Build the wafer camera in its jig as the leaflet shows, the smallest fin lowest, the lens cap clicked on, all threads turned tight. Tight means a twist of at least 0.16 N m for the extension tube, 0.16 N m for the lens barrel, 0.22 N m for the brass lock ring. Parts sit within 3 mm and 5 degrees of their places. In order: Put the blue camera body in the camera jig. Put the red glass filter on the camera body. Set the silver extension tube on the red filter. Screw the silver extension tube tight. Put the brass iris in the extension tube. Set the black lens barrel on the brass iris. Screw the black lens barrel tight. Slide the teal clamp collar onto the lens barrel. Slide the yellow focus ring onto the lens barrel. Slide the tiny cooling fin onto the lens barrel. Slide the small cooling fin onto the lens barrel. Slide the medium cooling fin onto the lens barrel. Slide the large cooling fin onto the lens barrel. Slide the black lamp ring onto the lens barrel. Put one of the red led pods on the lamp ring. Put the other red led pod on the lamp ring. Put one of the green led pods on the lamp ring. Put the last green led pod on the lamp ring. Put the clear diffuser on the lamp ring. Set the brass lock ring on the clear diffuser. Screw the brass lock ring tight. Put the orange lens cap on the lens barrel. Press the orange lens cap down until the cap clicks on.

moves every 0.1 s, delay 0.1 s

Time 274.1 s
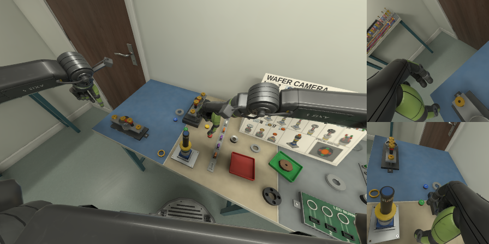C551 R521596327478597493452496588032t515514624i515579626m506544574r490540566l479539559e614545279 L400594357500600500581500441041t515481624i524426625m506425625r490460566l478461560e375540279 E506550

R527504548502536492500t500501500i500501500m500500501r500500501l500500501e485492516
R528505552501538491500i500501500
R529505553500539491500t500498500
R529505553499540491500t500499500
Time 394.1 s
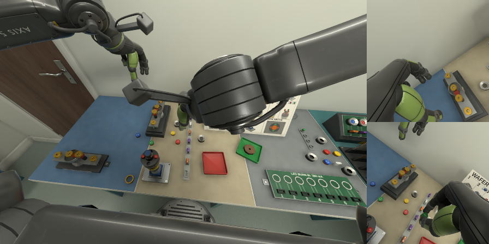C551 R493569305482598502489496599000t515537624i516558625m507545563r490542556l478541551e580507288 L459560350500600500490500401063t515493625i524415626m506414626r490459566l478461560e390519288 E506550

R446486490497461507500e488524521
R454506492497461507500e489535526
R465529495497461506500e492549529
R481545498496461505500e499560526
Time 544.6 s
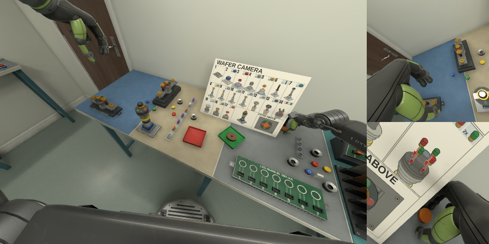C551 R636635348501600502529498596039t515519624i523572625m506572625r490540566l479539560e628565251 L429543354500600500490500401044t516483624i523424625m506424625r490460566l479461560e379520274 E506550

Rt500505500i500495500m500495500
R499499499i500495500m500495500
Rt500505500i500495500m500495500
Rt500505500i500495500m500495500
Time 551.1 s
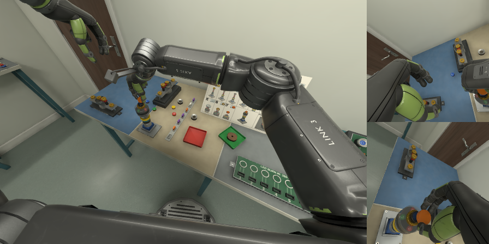C551 R453585353498600502431498573023t515525624i524563625m506563625r490542556l478542551e543541307 L430543353500600500490500401044t516483624i523424625m506424625r490460566l479461560e380520274 E506550

R502502501495501506500
R500504500495501506500
R498505496495500505500
R498504495
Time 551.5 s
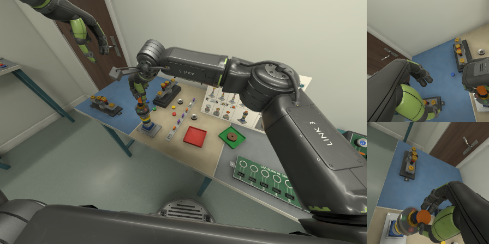C551 R453587353491600495432498573023t515525624i524563625m506563625r490542556l478542551e544544308 L430543353500600500490500401044t516483624i523424625m506424625r490460566l479461560e380520274 E506550

R498502496
R498501497501500499500
R499501497503500498500
R500500497506500495500
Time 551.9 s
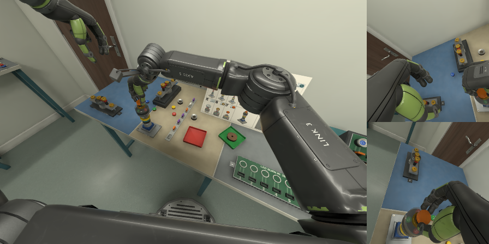C551 R451589352491599495432498573023t515525624i524563625m506563625r490542556l478542551e544545308 L430543353500600500490500401044t516483624i523424625m506424625r490460566l479461560e380520274 E506550

R500501497507500493500
R499501497
R500501498501500498500
hold
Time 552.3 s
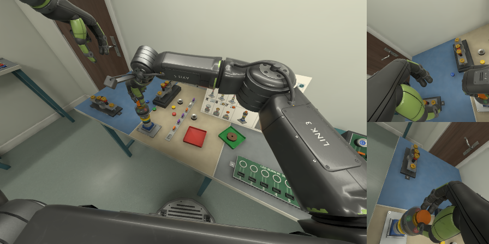C551 R451589352498600501432497573023t515525624i524562625m506563625r490542556l478542551e541542307 L430543353500600500490500401044t516483624i523424625m506424625r490460566l479461560e380520274 E506550

hold
hold
hold
R501500499
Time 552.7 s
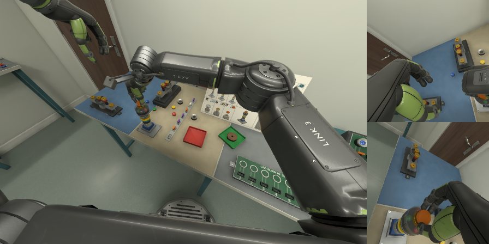C551 R451589352499600501432498573023t515525624i524562625m506563625r490542556l478542551e541542307 L430543353500600500490500401044t516483624i523424625m506424625r490460566l479461560e380520274 E506550

hold
hold
R501500499t500511498i499494498m500494498r500501500
Rt500504499i499498499m500498499
Rt500499500i500501500m500501500r500499500
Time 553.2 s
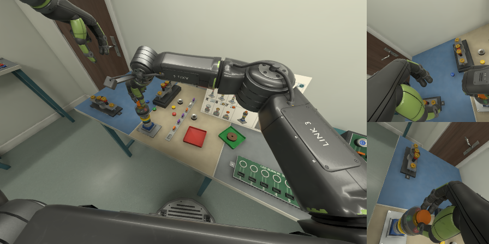C551 R451589352498600501432498573023t515525624i524562625m506563625r490542556l478542551e541542307 L430543353500600500490500401044t516483624i523424625m506424625r490460566l479461560e380520274 E506550

Rt500497500i500503500m500504500r500499500
Rt500496500i500505500m500505500
Rt500492500i500512500m500511500r500499504l500498504
Rt500495500i500510500m500509500l500499503
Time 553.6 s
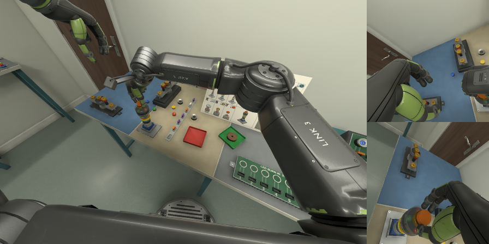C551 R451590352499600501432498573031t515521624i524567625m506567625r490542556l478542551e541543307 L430543353500600500490500401044t516483624i523424625m506424625r490460566l479461560e380520274 E506550

Rt500499500i500506500r500499507l501498505
Rm500501500l501499503
Rr500500504l500500502
Rr500500502l500500502
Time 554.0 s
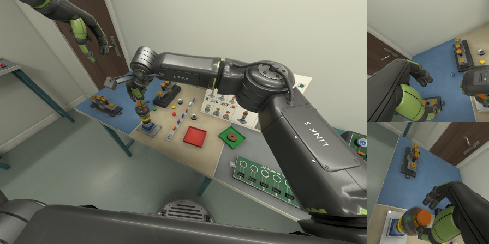C551 R451590352499600501432498573042t515518624i524575625m506575625r490540564l478540556e541543307 L430543353500600500490500401044t516483624i523424625m506424625r490460566l479461560e380520274 E506550

Rr500500502
Rr500500502
Rl500500502
R501498498
R501495498l501500501
R502491499
R502487500
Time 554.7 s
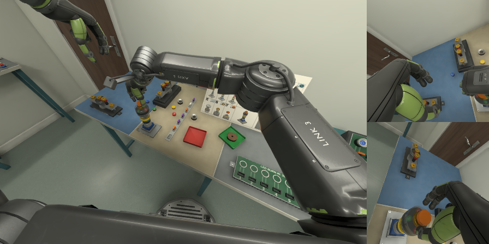C551 R451589352499600501432498573042t515518624i524575625m506575625r490540566l479539559e541542307 L430543353500600500490500401044t516483624i523424625m506424625r490460566l479461560e380520274 E506550

R503483501
R506480503
R508480505
R505487503
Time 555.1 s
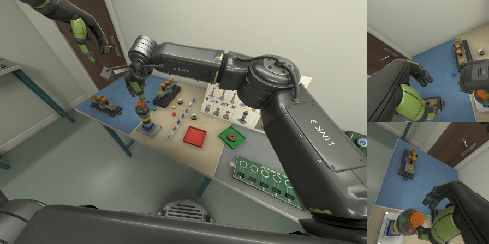C551 R452583353499600501432498573042t515518624i524575625m506575625r490540566l479539559e542539307 L430543353500600500490500401044t516483624i523424625m506424625r490460566l479461560e380520274 E506550

R503495500
hold
hold
Rt501501500
Rt516506500i501511500m501505502r500500501
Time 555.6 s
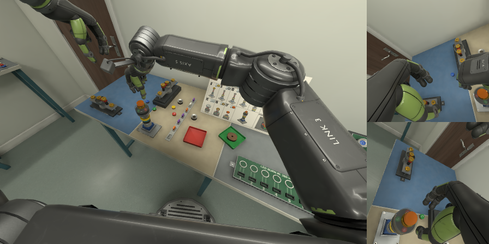C551 R454580354498600501432498573041t515518624i524575625m506575625r490540566l479539559e542538307 L430543353500600500490500401044t516483624i523424625m506424625r490460566l479461560e380520274 E506550

Rt541527493i502533496m500521503r500500517l500498505
Rt551548477i502556482m500554495r496527548l496506529
Rt535563461i501550477m498567479r491578546l488540544
Rt501563455i500528482m498551476r493597515l476574525
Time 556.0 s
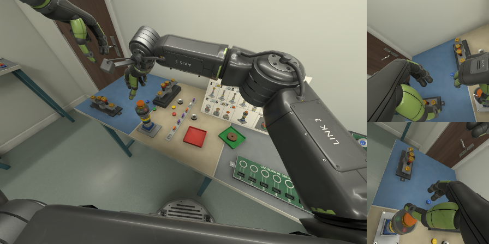C551 R454580354498600501432498573050t564552612i526620616m506614627r488550603l481541579e542538307 L430543353500600500490500401044t516483624i523424625m506424625r490460566l479461560e380520274 E506550

Rt487540470i500512490r497576483l482572498
Rt490515489i500507493m499504496r501524488l496544483
Rt498498503i497494506m500491507r501504497l500514490
Rt497485511i491464524m499453521r501480511l502497503
